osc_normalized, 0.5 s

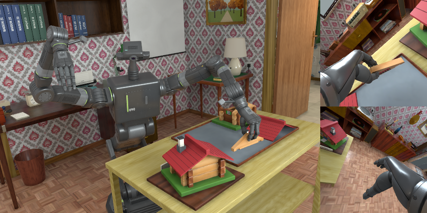R 433 -374 1207, 0 0 -100, 100 0 0, 96, tips 15 -12 123, 21 106 124, 4 106 125, -13 107 122, -28 104 102. L 678 338 897, 0 0 -100, -98 -18 0, 13, tips 15 -30 125, 25 -57 126, 6 -59 126, -10 -40 59, -21 -39 54. Base. Camera 1613 -444 1445, -89 34 -31, 38 92 -7

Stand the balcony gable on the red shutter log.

[-0.002, -0.001, 0.000, 0.000, 0.000, 0.000, -1.00, 0.000, 0.000, 0.000, 0.000, 0.000, 0.000, 0.000, 0.000, 0.000, 0.000, 0.000, 0.000, 0.000, 0.000, 0.000, -0.403, 0.198, 0.527, 0.002, 0.000, 0.015, 1.00, 0.000, 0.000, 0.000, 0.000, 0.000, 0.000, 0.000, 0.000, 0.000, 0.001, -0.010, -0.016, -0.004, -0.003, -0.013, 0.000, 0.000, 0.000]
